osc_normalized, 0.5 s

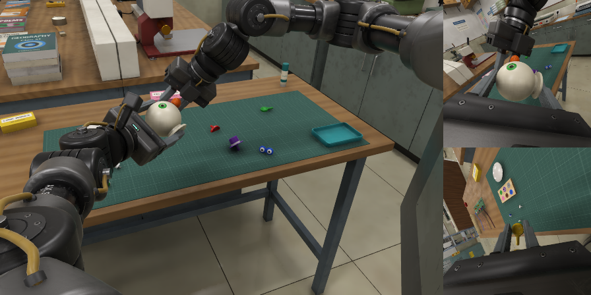R 618 -374 177, 64 19 -74, -63 -42 -65, 25. L 575 -301 196, -7 -98 -17, -83 15 -54, 80. Camera 227 229 552, 31 -77 -56, -92 -39 2

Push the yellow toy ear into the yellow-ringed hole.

[-0.039, 0.042, 0.023, 0.011, 0.009, 0.000, 1.00, 0.000, 0.001, 0.000, 0.000, 0.000, 0.000, -0.27]
